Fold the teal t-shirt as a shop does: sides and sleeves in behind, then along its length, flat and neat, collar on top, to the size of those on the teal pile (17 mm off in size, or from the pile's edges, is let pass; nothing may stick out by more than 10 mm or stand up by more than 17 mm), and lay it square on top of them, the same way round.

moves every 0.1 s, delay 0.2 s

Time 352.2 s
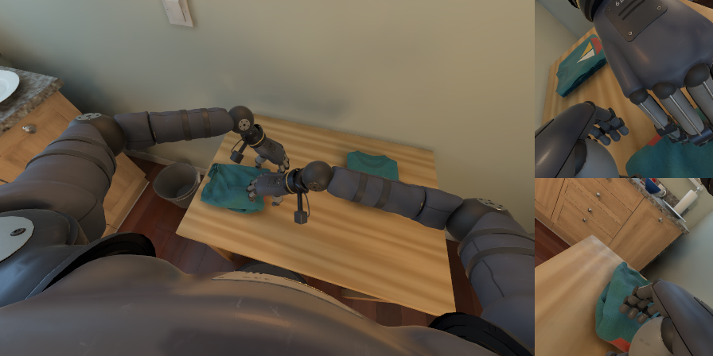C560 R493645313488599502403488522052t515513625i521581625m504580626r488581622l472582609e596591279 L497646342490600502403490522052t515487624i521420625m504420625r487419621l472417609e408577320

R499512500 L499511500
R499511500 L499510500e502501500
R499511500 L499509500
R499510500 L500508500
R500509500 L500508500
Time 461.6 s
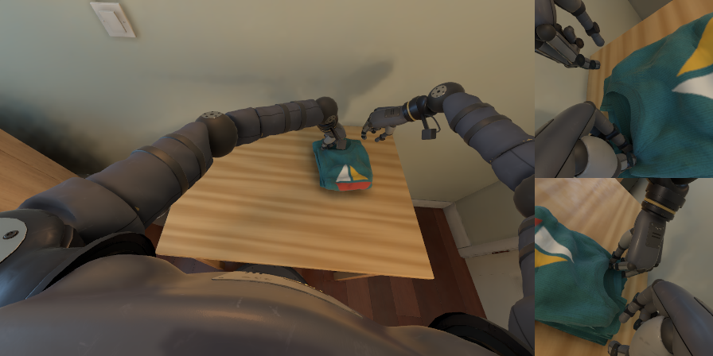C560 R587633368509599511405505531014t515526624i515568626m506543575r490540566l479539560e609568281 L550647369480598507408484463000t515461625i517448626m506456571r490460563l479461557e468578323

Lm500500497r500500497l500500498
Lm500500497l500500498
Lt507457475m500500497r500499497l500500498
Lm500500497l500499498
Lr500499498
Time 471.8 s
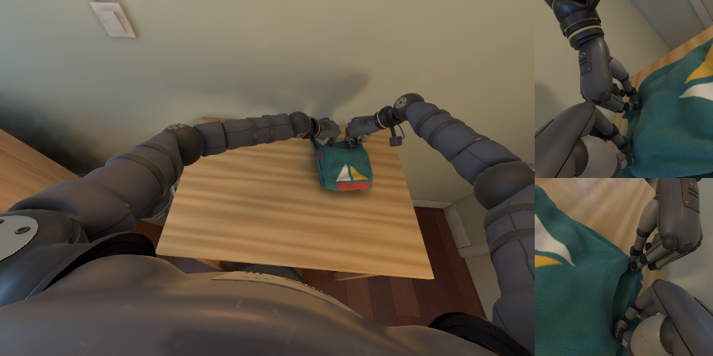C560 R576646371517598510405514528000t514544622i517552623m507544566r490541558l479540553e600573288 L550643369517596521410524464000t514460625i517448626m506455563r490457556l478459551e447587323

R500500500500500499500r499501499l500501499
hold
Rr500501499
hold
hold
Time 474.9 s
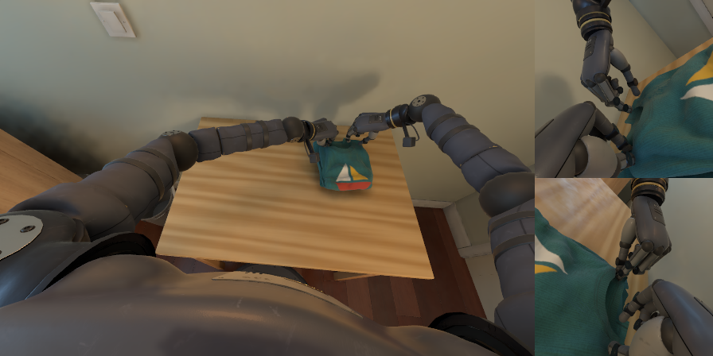C560 R576640371500599514404497527016t515525624i516568625m506544574r490540566l479539560e603575285 L550642369528593524413535466000t514460625i517448626m506455563r490457556l478459551e443590321

R495499500496499487500 L498500500503500491500
R495500500496500488500 L499500500503501491500
R496501500497500491500 L499501500502501491500
R497503500498500493500t500501500 L499501499502500491500
R498506500498500494500 L499501499502500491500
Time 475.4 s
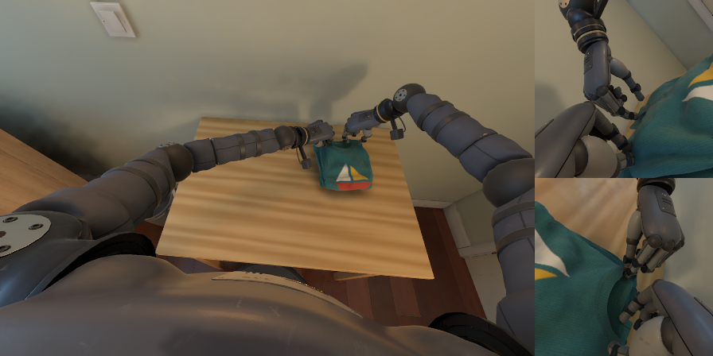C560 R575640370521597509405518526016t515525624i515569625m506544574r490540566l479539560e601570288 L550642369542586529419550468000t514460625i517448626m506455563r490457556l478459551e439596317

R498507500499500495500 L499500500502501492500
R498507500499500496500 L498500501503501493500
R499507500499500496500 L499500500502500494500
R499507500499500497500 L499501499501500495500
R499505500500500498500 L500500499501500496500
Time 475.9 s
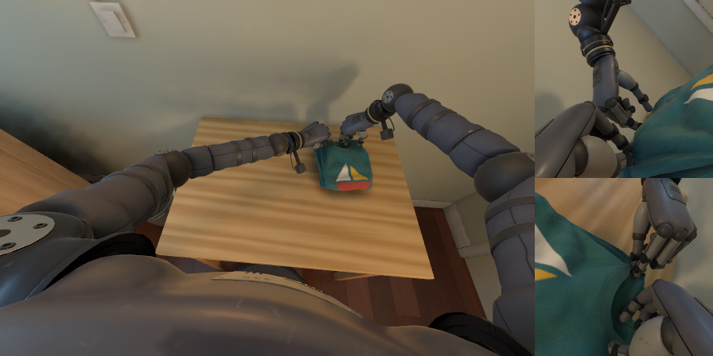C560 R574643370532595505408530525015t515526624i515569625m506544574r490540566l479539560e598570291 L550642369556577532428563472000t514460625i516448626m506455563r490457556l478459551e437599314

Rt500503499i500496499
Rt501512497i502488497m500500497r500501498l500500498
Rt502519495i503481494r500500497
Rt501516496i502484495m500500497l501500497
Rt501508498i501492498m500500497r500500497
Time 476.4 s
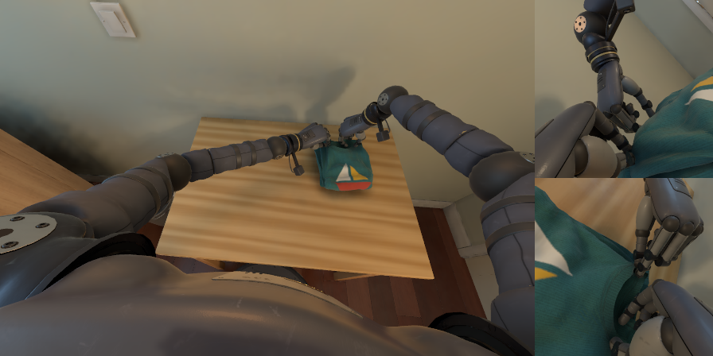C560 R574645370535594505409532525003t516534622i516560623m506544572r490541564l479539559e597570291 L550642369559574532431567472000t514460625i516448626m506455563r490457556l478459551e437600313

Rt500500501i500500501m500500497r500500497l501501497
Rt499498502i499502502m500500497r500500497
Rt499497502i499503502m500500497r500500497l500500498
Rl500500498
R500498500t500497501i500503501l500500499e501495501
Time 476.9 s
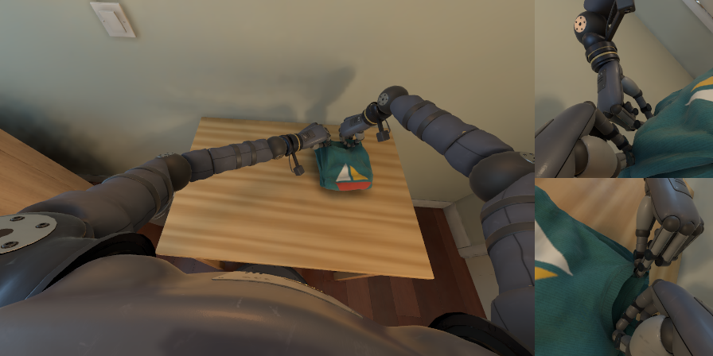C560 R574645370535594505409532525000t516539622i517554623m506544568r491540560l479540555e597570291 L550642369559574532431567472000t514460625i516448626m506455563r490457556l478459551e437600313

R500495500t500491501i499509501m500500502r499500503l500500502
R501493500t500486501i499515501m500501504l500499503
R501493499t500486501i499514501m500500504r500500507
R501493500r500501504l500500502
R501493500m500500502r500501503l500500502
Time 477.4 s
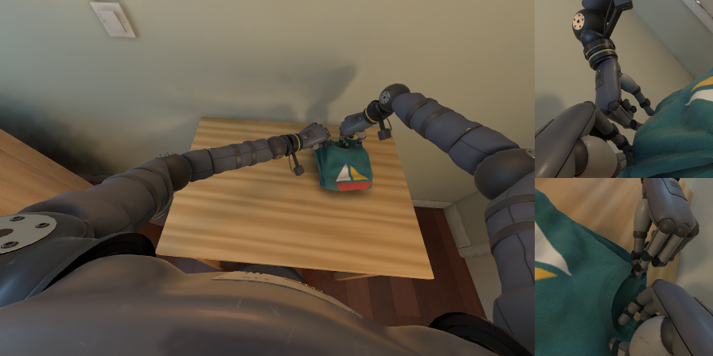C560 R574643370535594505409532525013t515527624i516567625m506544569r490540562l479539556e598569291 L550642369559574532431567472000t514460625i516448626m506455563r490457556l478459551e437600313

R501494500m500500502r500500501
Rm500500503l500500502
hold
hold
Rl501500501
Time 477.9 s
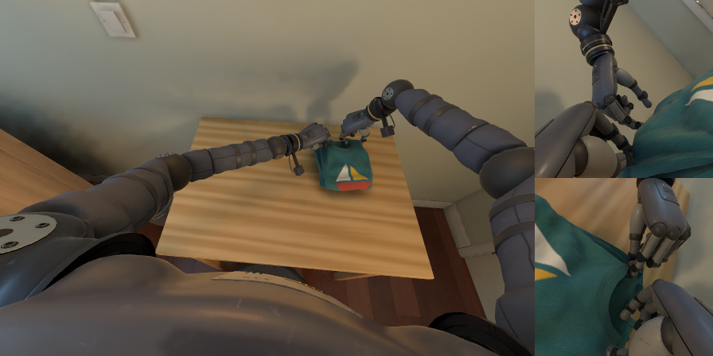C560 R574640370535594505409532525022t515521624i515572625m506544574r490540566l478539559e599567291 L550642369559574532431567472000t514460625i516448626m506455563r490457556l478459551e437600313

hold
R500500500
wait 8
R500501500
R500503500
R500505500
R500505500
R501505500
R502505499
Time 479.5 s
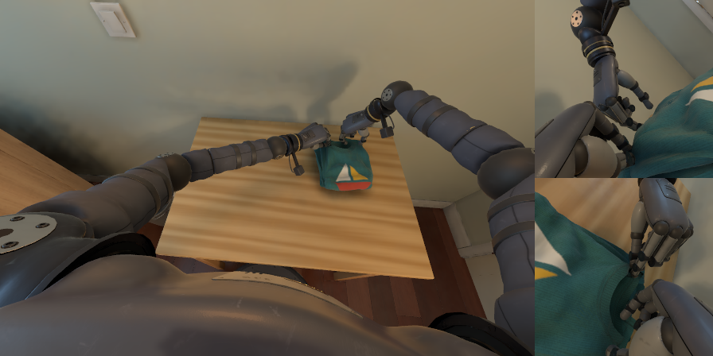C560 R574641370535594505409532525022t515521624i515572625m506544574r490540566l479539560e598568291 L550642369559574532431567472000t514460625i516448626m506455563r490457556l478459551e437600313

R503506499
R505505499 Li509542473
R506503499
R507500499
R507500498
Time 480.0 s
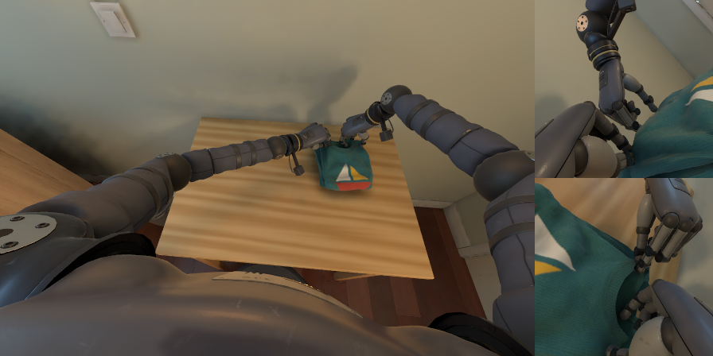C560 R576644370534594505409532525022t515521624i515573625m506544574r490540566l479539560e598569291 L550642369559574532431567472000t514460625i517447626m506455563r490457556l478459551e437600313

R507500498
R506500499
R506500499
R505500499i499498500
R504500499
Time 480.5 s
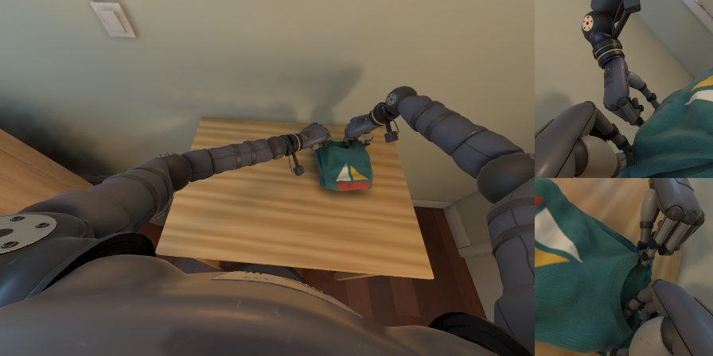C560 R579644369534594505409532525023t515521624i515573625m506544574r490540566l479539560e599570290 L550642369559574532431567472000t514460625i517447626m506455563r490457556l478459551e437600313

hold
hold
hold
R499500500499500499500t500504500i501495500
R498500501499500498500t500505500i501494500
R497500501499499497500t499505500
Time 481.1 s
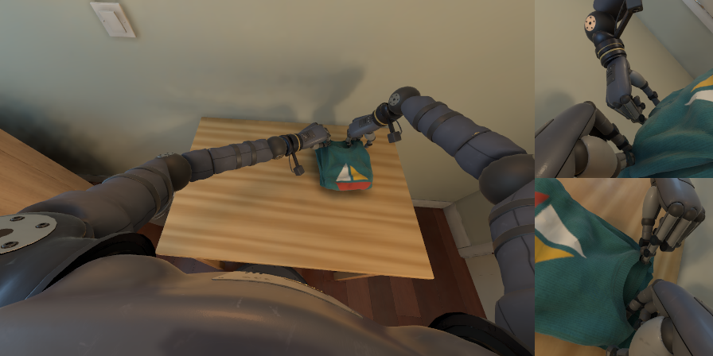C560 R581644369534594505409532525022t515521624i514573625m506544574r490540566l479539560e600570290 L550642369559574532431567472000t514460625i517447626m506455563r490457556l478459551e437600313

R497501501500500497500t500504500i500494500
R497501501500500498500t500504500i500494500
R497501500499500498500t500504500i500494500
R497501500499500497500t500505500i501493500
R497501501t500504500i501493500
